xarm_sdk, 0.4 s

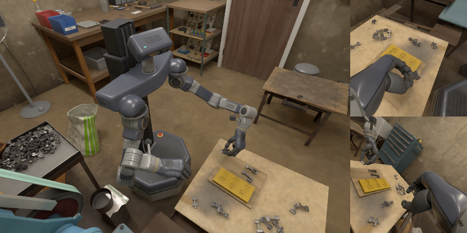R 386 -300 712, 41 22 -88, 79 40 47, 10, tips 15 29 125, 15 65 126, 6 44 74, -10 40 66, -21 39 60. L 489 6 589, -53 -20 -82, -64 73 24, 5, tips 15 -43 122, 23 -63 126, 7 -63 125, -9 -40 59, -21 -38 54. Base. Camera 562 -681 1424, -36 64 -67, 88 48 -2
right.set_servo_cartesian([386.3, -299.9, 712.2, 152.1, -0.3, 116.9])
right.set_gripper_position(92)
right.move_thumb(14.7, 29.0, 124.9)
right.move_index(14.9, 65.4, 125.9)
right.move_middle(6.1, 43.5, 74.4)
right.move_ring(-10.3, 40.2, 66.1)
right.move_little(-21.4, 38.9, 59.5)
left.set_servo_cartesian([488.9, 5.9, 589.3, 164.0, -31.1, -130.1])
left.set_gripper_position(42)
left.move_thumb(15.2, -43.1, 122.2)
left.move_index(22.6, -62.8, 126.3)
left.move_middle(7.0, -62.9, 125.1)
left.move_ring(-9.3, -39.6, 59.1)
left.move_little(-21.3, -38.1, 54.3)
base.move(0.0, 0.0, 0.0)

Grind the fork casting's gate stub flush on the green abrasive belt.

right.move_thumb(14.6, 29.0, 125.0)
right.move_index(15.1, 65.5, 125.4)
right.move_middle(5.7, 43.6, 73.9)
right.move_ring(-10.5, 40.2, 66.3)
right.move_little(-21.0, 39.2, 60.1)
left.set_servo_cartesian([497.3, 9.1, 574.5, 173.0, -25.1, -148.5])
left.set_gripper_position(0)
left.move_thumb(17.0, -59.2, 114.9)
left.move_index(22.3, -55.3, 123.8)
left.move_middle(5.5, -53.5, 121.6)
left.move_ring(-9.4, -39.7, 58.9)
left.move_little(-21.0, -38.1, 54.4)
